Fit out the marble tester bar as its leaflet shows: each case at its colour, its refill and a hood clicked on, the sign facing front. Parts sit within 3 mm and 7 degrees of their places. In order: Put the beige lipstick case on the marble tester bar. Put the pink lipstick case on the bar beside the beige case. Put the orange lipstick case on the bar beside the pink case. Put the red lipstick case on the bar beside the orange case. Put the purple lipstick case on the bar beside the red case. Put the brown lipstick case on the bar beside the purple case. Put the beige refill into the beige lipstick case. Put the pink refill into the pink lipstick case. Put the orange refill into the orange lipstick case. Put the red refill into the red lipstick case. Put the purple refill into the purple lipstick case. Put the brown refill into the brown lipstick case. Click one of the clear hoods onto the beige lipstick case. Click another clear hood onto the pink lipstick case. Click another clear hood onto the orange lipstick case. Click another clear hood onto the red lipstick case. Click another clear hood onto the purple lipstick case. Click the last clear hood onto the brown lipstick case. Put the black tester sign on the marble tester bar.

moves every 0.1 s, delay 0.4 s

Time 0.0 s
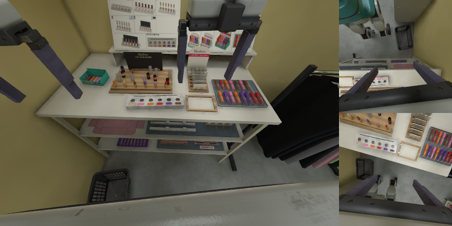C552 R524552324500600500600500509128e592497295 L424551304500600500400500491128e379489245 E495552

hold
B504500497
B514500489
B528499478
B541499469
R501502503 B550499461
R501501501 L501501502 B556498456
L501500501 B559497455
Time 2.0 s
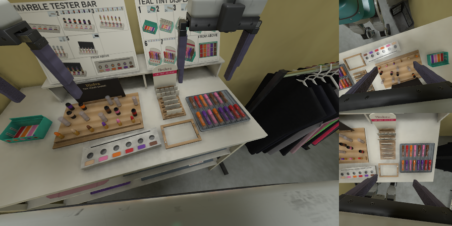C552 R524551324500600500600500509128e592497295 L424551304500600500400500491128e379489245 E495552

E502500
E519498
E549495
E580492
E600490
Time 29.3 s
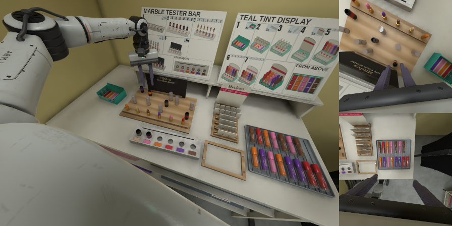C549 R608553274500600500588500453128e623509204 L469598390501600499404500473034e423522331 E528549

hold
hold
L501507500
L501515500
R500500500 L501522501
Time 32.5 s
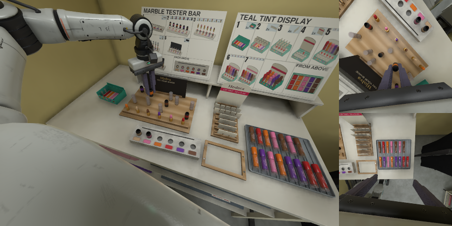C549 R608552274500600500588500453128e623509204 L476592363500600501422500437020e412517325 E528549

L512500452499485500500e506491500
L512502452499485500500
L511509455499484499500
L510517461499484499500
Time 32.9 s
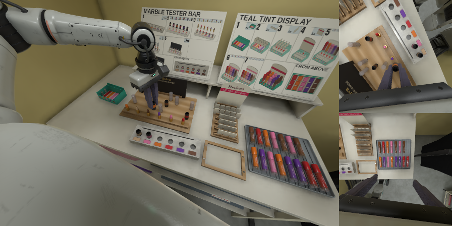C549 R608553274500600500588500453128e623509204 L481593341500600501439501420020e409515324 E528549

L506523475499487500500
L503525489499490500500
L501519496
L500511499
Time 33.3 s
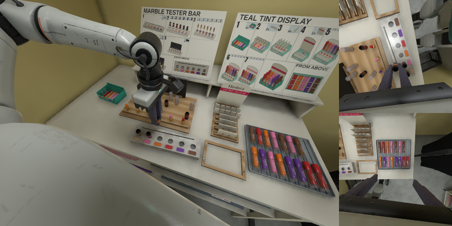C549 R608552274500600500588500453128e623509204 L486594320500600501460501408020e413511324 E528549

L500505500
hold
hold
hold
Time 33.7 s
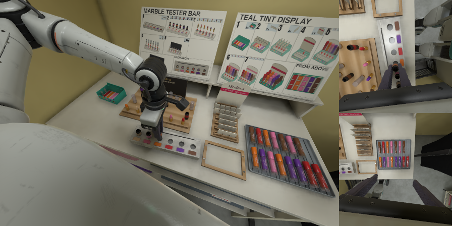C549 R608552274500600500588500453128e623509204 L488604313500600500474500403020e418514327 E528549

hold
L500500500
L499502500
L499504500
L500505500500499500500e501499501
L500505500e502499501
L500505500e501501501
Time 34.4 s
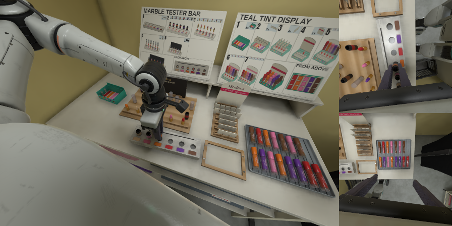C549 R608552274500600500588500453128e623509204 L488605313500600500474500403020e418515327 E528549

L500506500e502502501
L500506500
L500505500
L500505500
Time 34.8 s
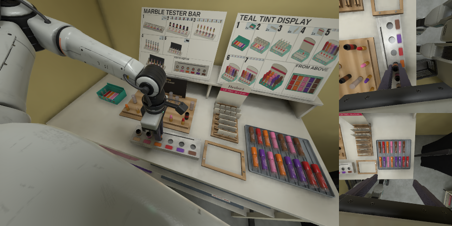C549 R608553274500600500588500453128e623509204 L488608313500600500475500403020e419515328 E528549

L500505500
L500503500
hold
hold
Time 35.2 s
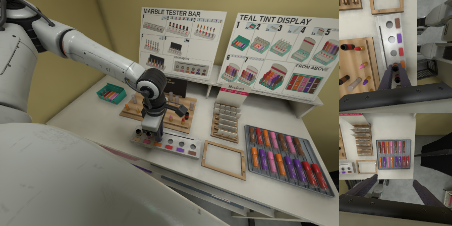C549 R608553274500600500588500453128e623509204 L488610313500600500475500403020e419516328 E528549

L500500500500500500514
hold
hold
hold
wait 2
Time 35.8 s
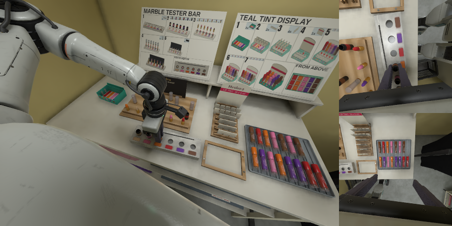C549 R608553274500600500588500453128e623509204 L488611313500600500475500403020e420517328 E528549

L500493500
L500482500
L505472505
L513466513
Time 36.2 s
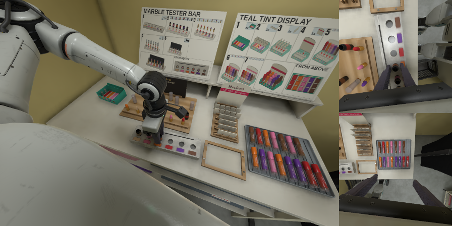C549 R608553274500600500588500453128e623509204 L488611313500600500475500403034e420517329 E528549

L522471521
L530485529e525492505
L534496533e532496507
L534500534e533501507
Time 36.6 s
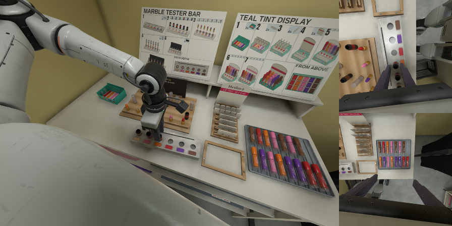C549 R608553274500600500588500453128e623509204 L489604314500600500475500403034e419514327 E528549

L535501535e534504506
L535502535e535506505
L532503532e532507503
L526504526e527507502
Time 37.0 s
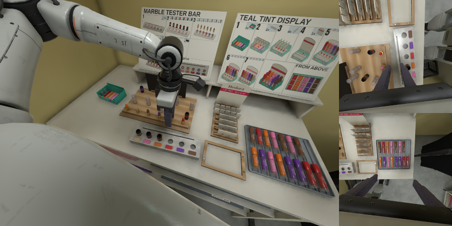C549 R608553274500600500588500453128e623509204 L501596326500600499475499403034e429510329 E528549

L517507518
L507510509
L501510502
hold
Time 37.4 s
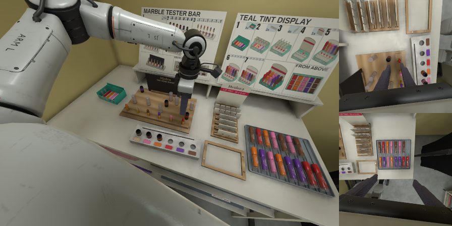C549 R608552274500600500588500453128e623509204 L516596341499600499475499403034e444512331 E528549

L500501500
hold
hold
hold
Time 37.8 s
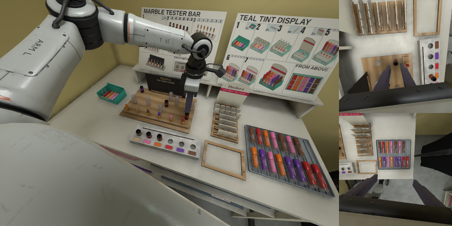C549 R608553274500600500588500453128e623509204 L521600346500600500475499403034e449515332 E528549

L499507500
L499516500
L500523500
L501525500
L500521499
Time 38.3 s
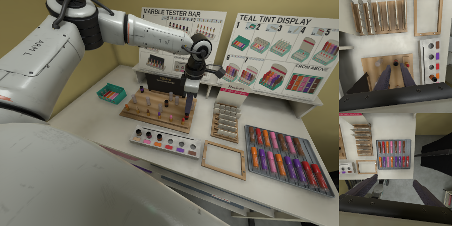C549 R608553274500600500588500453128e623509204 L521601346500600500475500403034e449515332 E528549

L500514500
L500506500
hold
L500500500
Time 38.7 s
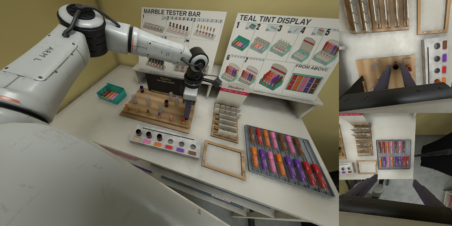C549 R608553274500600500588500453128e623509204 L521611345500600500475500403034e450520333 E528549

L500500500500500500479
hold
hold
hold
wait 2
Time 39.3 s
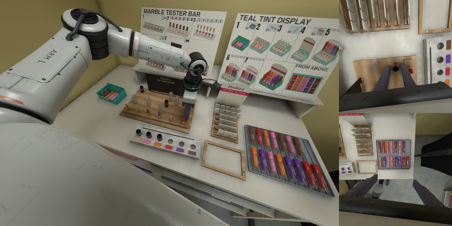C549 R608553274500600500588500453128e623509204 L521613345500600500475500403034e451522333 E528549

L500498500
L500489500500500500492
L500477500
L499464499
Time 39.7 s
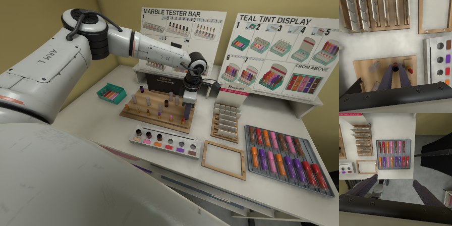C549 R608553274500600500588500453128e623509204 L521613345500600500475500403021e451522333 E528549

L497458496e493477495
L491464485
L485475474
L480491467
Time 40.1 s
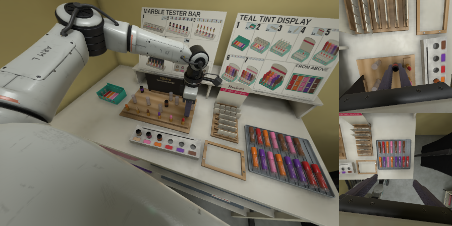C549 R608553274500600500588500453128e623509204 L521603345500600500475500403021e449517332 E528549

L478504463
L477510461
L477511461e483497497
L477512462e486497497
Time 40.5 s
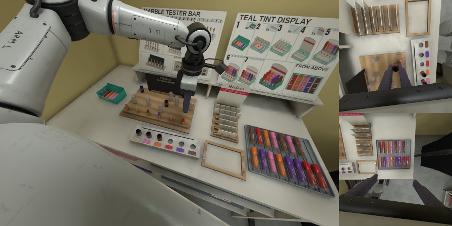C549 R608552274500600500588500453128e623509204 L516592337500600501475501403021e443510331 E528549

L479513464
L485517474
L492520486
L497516495
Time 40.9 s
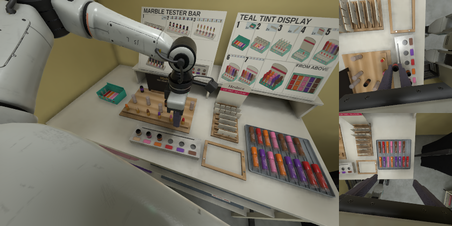C549 R608552274500600500588500453128e623509204 L504597318500600501475501403021e433508329 E528549

L499509499
L500504500
hold
hold
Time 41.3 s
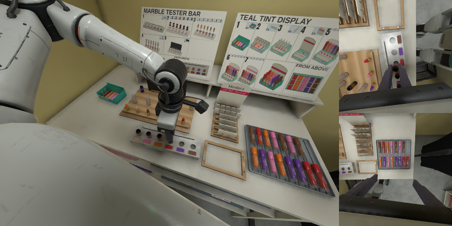C549 R608552274500600500588500453128e623509204 L500604310500600500475500403021e432511330 E528549

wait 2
L500500500
L500502499
L500504499
L500505500
L500505500
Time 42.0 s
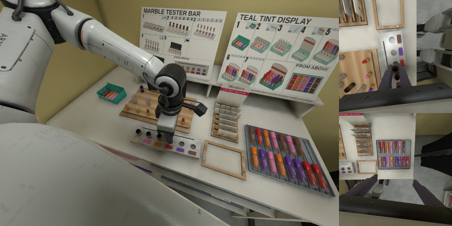C549 R608552274500600500588500453128e623509204 L500605310500600500475500403021e432511330 E528549

L500506500
L500506500
L500505500
L500505500
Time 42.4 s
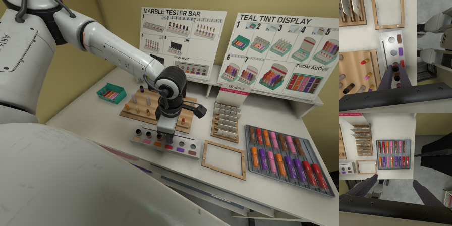C549 R608552274500600500588500453128e623509204 L500607310500600500475500403021e433513330 E528549

L500506500
L500505500
hold
hold
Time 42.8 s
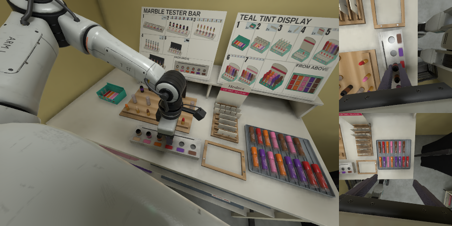C549 R608552274500600500588500453128e623509204 L500609310500600500475500403021e433514331 E528549

L500500500500500500513
hold
hold
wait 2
L500492500
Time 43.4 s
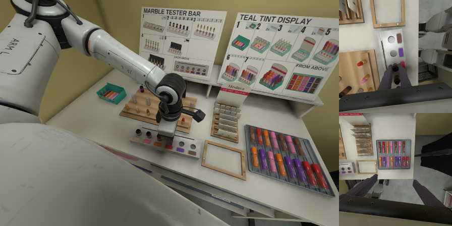C549 R608552274500600500588500453128e623509204 L500611310500600500475500403021e434515331 E528549

L500480501
L497470507e487485494
L492463515e479483491
L487467526e473490491
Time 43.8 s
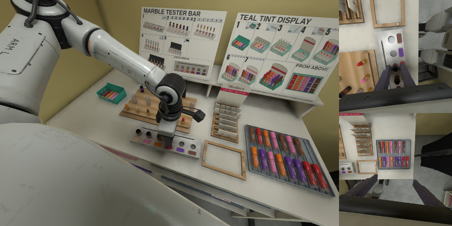C549 R608552274500600500588500453128e623509204 L500611310500600500475500403034e434515331 E528549

L482478536e471499492
L479487542e473504493
L478491544e475505493
L478492545
